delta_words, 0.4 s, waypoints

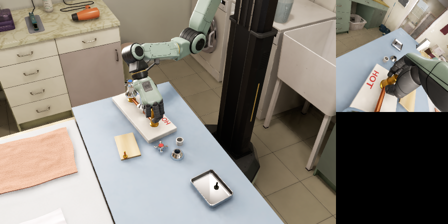R -59 880 1017, 0 100 0, 48 0 -87, 26, tips 20 33 149, 31 78 150, 9 78 150, -13 49 80. Base. Camera 957, 0 65 76, 100 0 0

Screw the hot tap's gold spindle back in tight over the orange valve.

R right 1 cw 9 close 19t502519494i499492497m499493496r500500496 B500500500
